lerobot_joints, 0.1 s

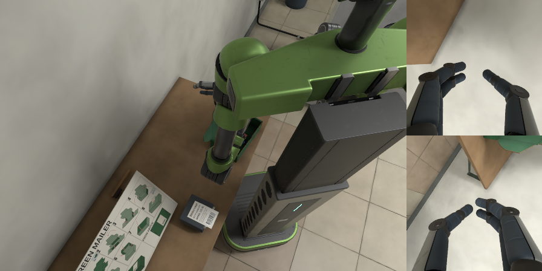R joints 12 10 110 16 -103 -104, 549 -175 1026, 15 78 -61, -34 62 71, 4, tips 0 -11 145, 12 11 147, -12 10 146. L joints -40 -23 142 -112 -109 -100, 326 300 1160, 45 77 -46, -20 58 79, 30, tips 0 24 145, 12 -23 146, -12 -23 146. Torso joints 693. Base. Camera -374 395 2043, 48 -7 -88, -17 -99 -1
{"right_j1.pos": 11.6, "right_j2.pos": 10.2, "right_j3.pos": 110.1, "right_j4.pos": 15.7, "right_j5.pos": -102.6, "right_j6.pos": -103.6, "right_grip.pos": 3, "right_thumb_x.pos": 0.0, "right_thumb_y.pos": -11.0, "right_thumb_z.pos": 145.4, "right_index_x.pos": 11.5, "right_index_y.pos": 10.6, "right_index_z.pos": 146.6, "right_middle_x.pos": -11.5, "right_middle_y.pos": 10.1, "right_middle_z.pos": 146.5, "left_j1.pos": -40.1, "left_j2.pos": -22.7, "left_j3.pos": 141.5, "left_j4.pos": -112.4, "left_j5.pos": -109.1, "left_j6.pos": -99.9, "left_grip.pos": 24, "left_thumb_x.pos": 0.0, "left_thumb_y.pos": 24.2, "left_thumb_z.pos": 145.2, "left_index_x.pos": 11.5, "left_index_y.pos": -23.4, "left_index_z.pos": 146.1, "left_middle_x.pos": -11.5, "left_middle_y.pos": -23.0, "left_middle_z.pos": 146.5, "t1.pos": 693.0, "forward.pos": 0.0, "left.pos": 0.0, "turn_left.pos": 0.0}

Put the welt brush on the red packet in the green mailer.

{"right_j1.pos": 11.6, "right_j2.pos": 10.2, "right_j3.pos": 110.1, "right_j4.pos": 15.6, "right_j5.pos": -102.6, "right_j6.pos": -103.6, "right_grip.pos": 3, "right_thumb_x.pos": 0.0, "right_thumb_y.pos": -11.2, "right_thumb_z.pos": 145.4, "right_index_x.pos": 11.5, "right_index_y.pos": 9.9, "right_index_z.pos": 146.7, "right_middle_x.pos": -11.5, "right_middle_y.pos": 9.7, "right_middle_z.pos": 146.4, "left_j1.pos": -19.1, "left_j2.pos": -22.7, "left_j3.pos": 141.5, "left_j4.pos": -98.5, "left_j5.pos": -109.6, "left_j6.pos": -68.6, "left_grip.pos": 24, "left_thumb_x.pos": 0.0, "left_thumb_y.pos": 24.3, "left_thumb_z.pos": 145.1, "left_index_x.pos": 11.5, "left_index_y.pos": -23.6, "left_index_z.pos": 146.3, "left_middle_x.pos": -11.5, "left_middle_y.pos": -23.3, "left_middle_z.pos": 146.6, "t1.pos": 693.0, "forward.pos": 0.0, "left.pos": -0.1, "turn_left.pos": 0.0}
